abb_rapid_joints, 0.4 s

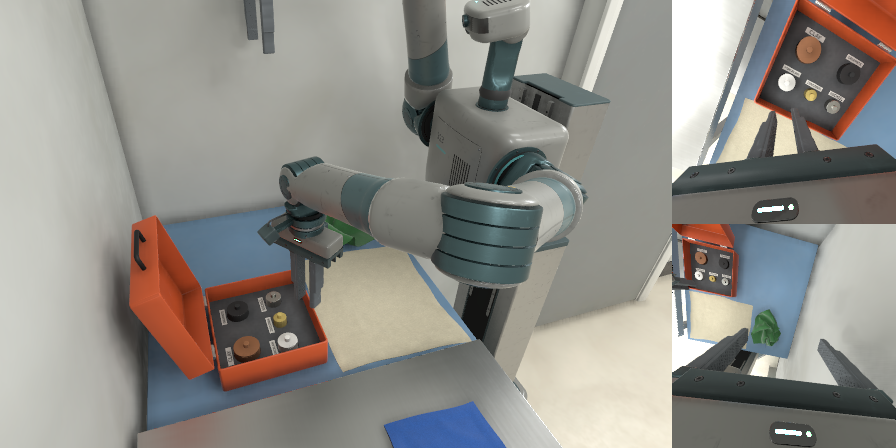R joints 166 -17 146 82 22 95 146, 503 -277 514, 0 0 -100, 9 -100 0, 128. L joints 118 37 -114 118 -74 74 -69, 519 168 133, 1 0 -100, 60 -80 1, 27. Torso joints 656. Base. Camera 673 789 749, -26 -78 -57, -95 31 2
T_ROB_R: MoveAbsJ [165.6,-17.3,146.4,81.7,22.4,94.7,146.3], vmax, fine, tool0;
T_ROB_R: g_MoveTo 128.0;
T_ROB_L: MoveAbsJ [117.6,37.0,-114.2,118.4,-73.9,73.9,-68.6], vmax, fine, tool0;
T_ROB_L: g_MoveTo 26.8;
Set_torso [655.6];
Set_base [0.0,0.0,0.0];

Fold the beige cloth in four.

T_ROB_L: MoveAbsJ [119.4,41.2,-117.2,124.1,-75.6,72.4,-48.8], vmax, fine, tool0;
T_ROB_L: g_MoveTo 34.4;
Set_base [0.1,0.0,0.0];
